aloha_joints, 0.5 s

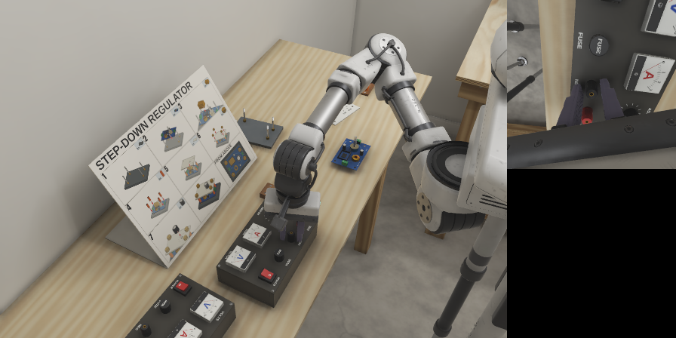R joints 56 110 -79 138 -68 82 157, 534 96 80, 0 1 -100, 96 27 0, 26. Torso joints 628. Base. Camera 309 726 930, 32 -64 -70, -91 -41 -4
[0.971, 1.920, -1.371, 2.411, -1.191, 1.432, 2.745, 0.23, 0.628, 0.000, 0.000, 0.000]

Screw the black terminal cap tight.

[0.986, 1.939, -1.310, 2.390, -1.134, 1.464, 2.725, 0.60, 0.628, 0.000, 0.000, 0.000]
